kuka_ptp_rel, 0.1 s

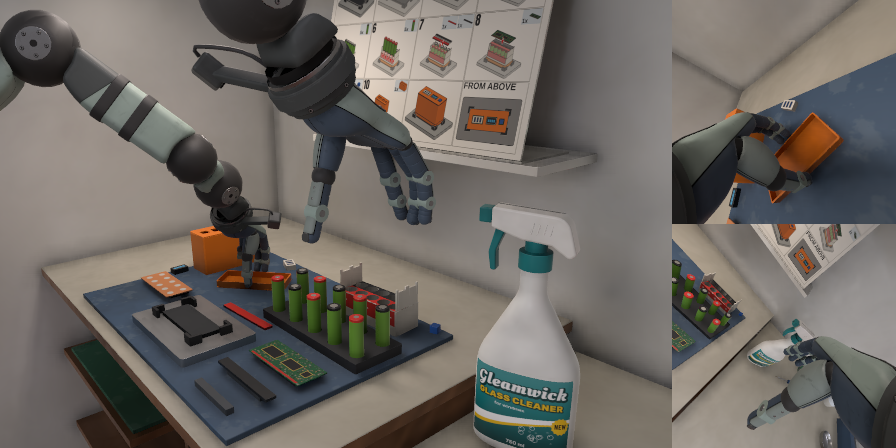R joints 164 -15 -44 113 -45 -20 -2, 474 -307 247, 0 0 -100, 100 0 0, 81, tips 13 -10 103, 18 89 104, 3 90 105, -11 90 102. L joints 125 -11 18 83 42 -16 41, 603 158 27, 0 0 -100, -72 -69 0, 54, tips 13 -6 105, 20 -73 106, 5 -72 105, -8 -34 56. Torso joints 711. Base. Camera 192 -672 378, 55 79 -28, 81 -58 -2

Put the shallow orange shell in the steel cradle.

L: PTP_REL {A1 -0.13, A2 -0.01, A3 -0.04, A4 -0.08, A5 -0.02, A6 0.05, A7 0.01}
L: GRIP(46.8)
L: SET_thumb({thumb_x 0.1, thumb_y -1.0, thumb_z 0.0})
L: SET_index({index_x 0.0, index_y 1.6, index_z 0.0})
L: SET_middle({middle_x 0.0, middle_y 2.7, middle_z 0.0})
